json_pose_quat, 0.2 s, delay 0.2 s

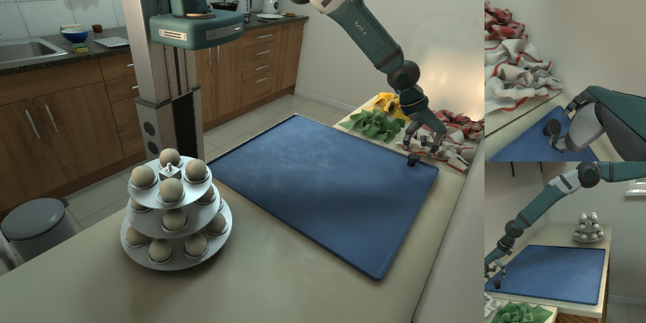R 810 92 63, 0 0 -100, 99 10 0, 28, tips 15 17 125, 16 77 125, 6 44 75. Base. Camera 701 -770 494, -40 70 -59, 85 52 3
{"arm": {"position": [0.810, 0.092, 0.063], "rotation": [0.001, -0.670, -0.742, 0.001], "gripper": 0.028, "thumb": [0.015, 0.017, 0.125], "index": [0.016, 0.077, 0.125], "middle": [0.006, 0.044, 0.075]}, "base": [0.000, 0.000, 0.000]}

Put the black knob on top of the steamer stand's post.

{"arm": {"position": [0.811, 0.092, 0.039], "gripper": 0.020, "thumb": [0.015, 0.023, 0.125], "index": [0.016, 0.072, 0.125]}}
